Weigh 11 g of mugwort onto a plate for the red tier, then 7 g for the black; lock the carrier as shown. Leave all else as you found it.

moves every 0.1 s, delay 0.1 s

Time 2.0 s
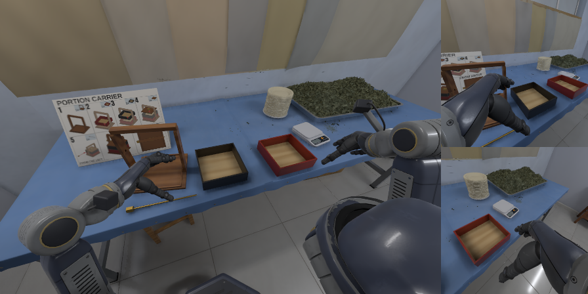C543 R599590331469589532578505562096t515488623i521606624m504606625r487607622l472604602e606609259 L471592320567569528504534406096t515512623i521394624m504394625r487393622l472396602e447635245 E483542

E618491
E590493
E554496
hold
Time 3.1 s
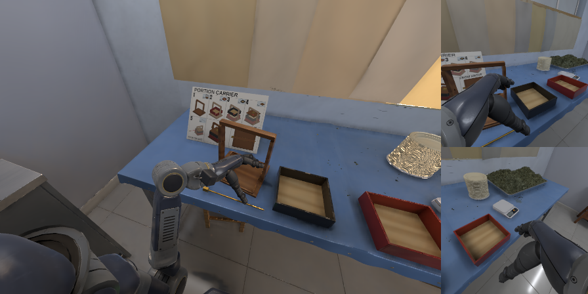C540 R638590264491589544599505512096t515488623i521606624m504606625r487607622l472604602e606610199 L523593321571569489454534418096t515512623i521394624m504394625r487393622l472396602e464636270 E515540

Le514499495
Le517498494
Le518497494
Le519496494
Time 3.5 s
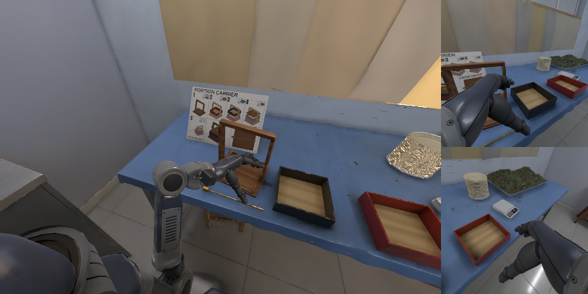C540 R638590264491589544599505512096t515488623i521606624m504606625r487607622l472604602e605610199 L523593321571569489454534418096t515512623i521394624m504394625r487393622l472396602e468635269 E515540

Le521495493
Le523494493
Le524493493
Le526491492
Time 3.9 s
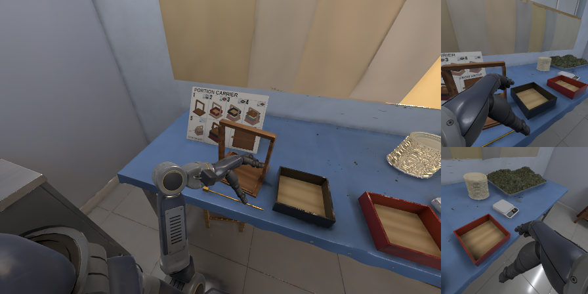C540 R638591264491589544599505512096t515488623i521606624m504606625r487607622l472604602e605610199 L523593321571569489454534418096t515512623i521394624m504394625r487393622l472396602e478633266 E515540

Le528488492
Le530486492
Le531483491
Le532480491
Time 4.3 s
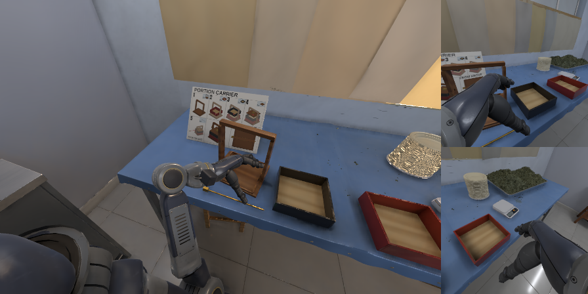C540 R638590264491589544599505512096t515488623i521606624m504606625r487607622l472604602e605610199 L523593321571569489454534418096t515512623i521394624m504394625r487393622l472396602e490628262 E515540

Le532477492
Le524481494
hold
hold
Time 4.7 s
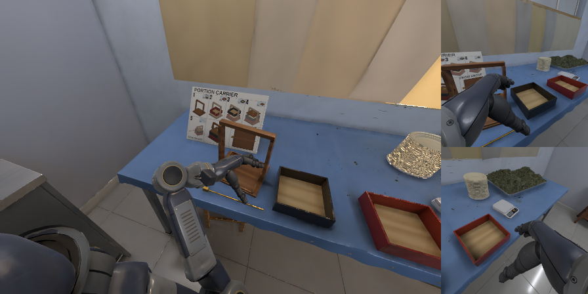C540 R638591264491589544599505512096t515488623i521606624m504606625r487607622l472604602e605610199 L523593321572569488454534418096t515512623i521394624m504394625r487393622l472396602e502619258 E515540

R498499499
hold
hold
R499496499e500497500 L499496499e501496500
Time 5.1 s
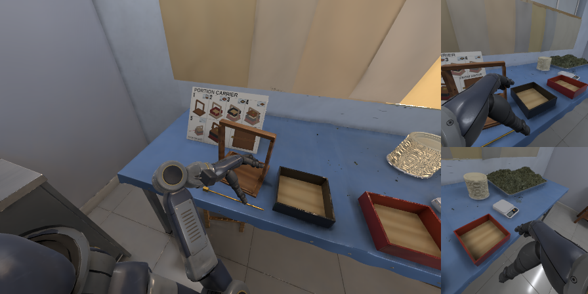C540 R638591264491589544599505512096t515488623i521606624m504606625r487607622l472604602e605610199 L523594321571569489454534418096t515512623i521394624m504394625r487393622l472396602e503619258 E515540

R499488499e500489500 L499488499e501489500
R499480500e501481500 L499480500e500482500
R499475500e502477501 L499476500e501477502
R499474499e503476501 L499475499e502477503
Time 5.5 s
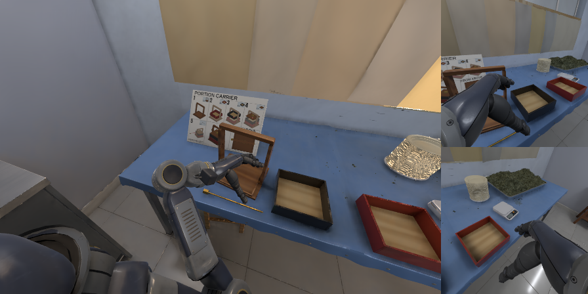C540 R638590264491589544599505512096t515488623i521606624m504606625r487607622l472604602e606611199 L523593321571569489454534418096t515512623i521394624m504394625r487393622l472396602e503620259 E515540

R499476499e502478500 L499476499e502478502
R498478499e500479500 L498478499e501479501
R498481499e498482500 L498481499e499481498
R499487499e494487499 L499487500e496485494
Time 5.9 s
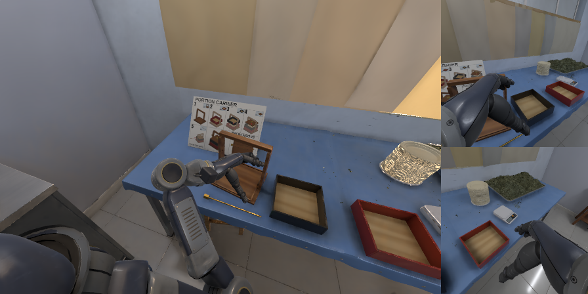C540 R638589264491589544599505512096t515488623i521606624m504606625r487607622l472604602e607610199 L523592321571569489454534418096t515512623i521394624m504394625r487393622l472396602e504619260 E515540

L499495500
hold
L499500499
R499498500
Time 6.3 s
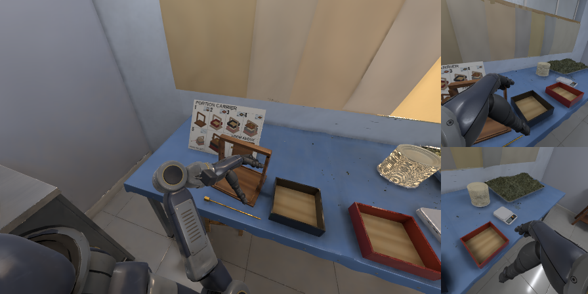C540 R638591264491589544599505512096t515488623i521606624m504606625r487607622l472604602e605610199 L523594321571569488454534418096t515512623i521394624m504394625r487393622l472396602e503619258 E515540

hold
hold
B501497500
B504491500
B506486499
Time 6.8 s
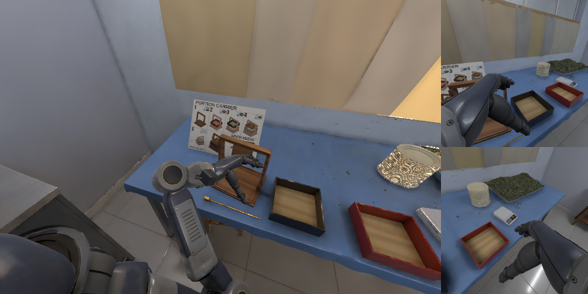C540 R638590264491589544599504512096t515488623i521606624m504606625r487607622l472604602e606610199 L523593321571569489454534418096t515512623i521394624m504394625r487393622l472396602e503619259 E515540

B508481499
B510475499
B512470499
B514467498
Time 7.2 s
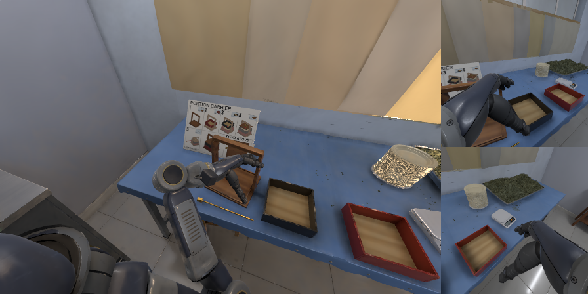C540 R639590264491589544599504512096t515488623i521606624m504606625r487607622l472604602e606610199 L524593321571569489454534418096t515512623i521394624m504394625r487393622l472396602e503619258 E515540

B516462498
B518458498
B519454498
B520450497
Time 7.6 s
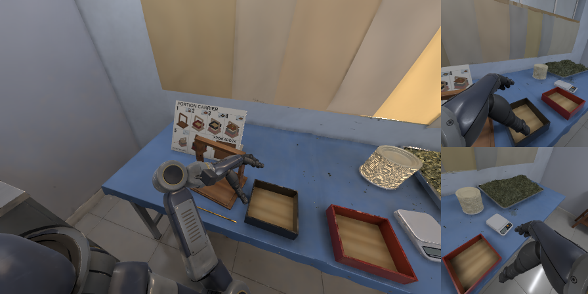C540 R639590264491589544599504512096t515488623i521606624m504606625r487607622l472604602e606610199 L524593321571569489454534418096t515512623i521394624m504394625r487393622l472396602e503619258 E515540

B522447497
B523444497
B524442497
B525440497
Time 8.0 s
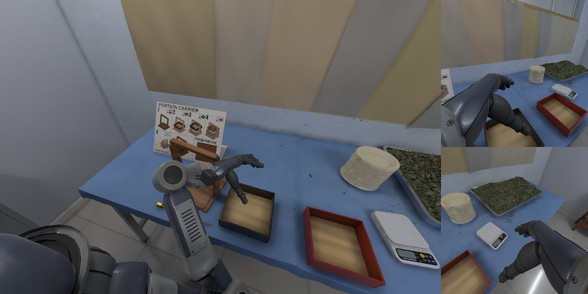C540 R638590264491589544599505512096t515488623i521606624m504606625r487607622l472604602e606610199 L523593321571569489454534418096t515512623i521394624m504394625r487393622l472396602e503619258 E515540

B526438497
B526436497
B527435497
B527435497
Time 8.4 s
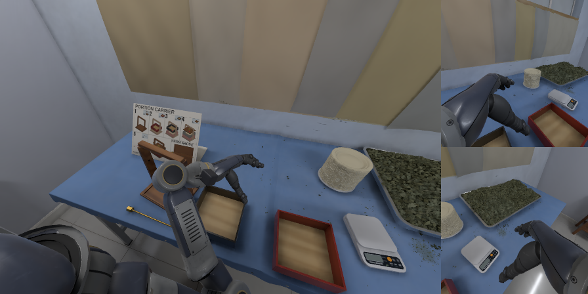C540 R638591264491589544599505512096t515488623i521606624m504606625r487607622l472604602e606610199 L523593321571569489454534418096t515512623i521394624m504394625r487393622l472396602e503619258 E515540

B527436497
B527436497
B526437497
B525438497
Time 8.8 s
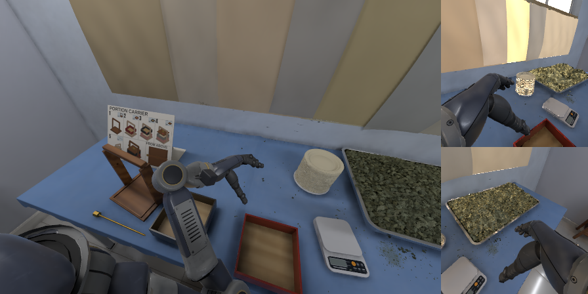C540 R638591264491589544599505512096t515488623i521606624m504606625r487607622l472604602e605610199 L523593321571569489454534418096t515512623i521394624m504394625r487393622l472396602e503619258 E515540

B525440497
B524442497
B523444497
B522447497
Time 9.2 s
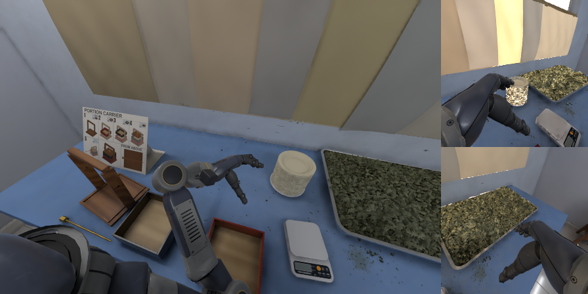C540 R638591264490589544599505512096t515488623i521606624m504606625r487607622l472604602e605610199 L523593321571569489454534418096t515512623i521394624m504394625r487393622l472396602e502619258 E515540

B521450497
B519454498
B517458498
B516463498
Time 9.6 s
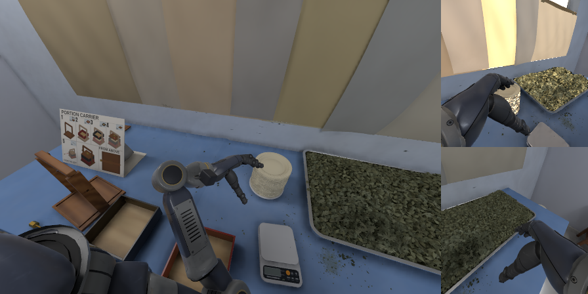C540 R638591264490589544599505512096t515488623i521606624m504606625r487607622l472604602e605610199 L523593321571569489454534418096t515512623i521394624m504394625r487393622l472396602e502619258 E515540

B514467498
B512471499
B510476499
B508482499
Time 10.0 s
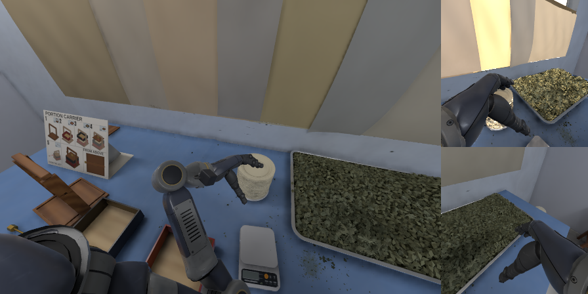C540 R638591264491589544599505512096t515488623i521606624m504606625r487607622l472604602e605610199 L523593321571569489454534418096t515512623i521394624m504394625r487393622l472396602e502619258 E515540

B505487499
B503491500
hold
hold
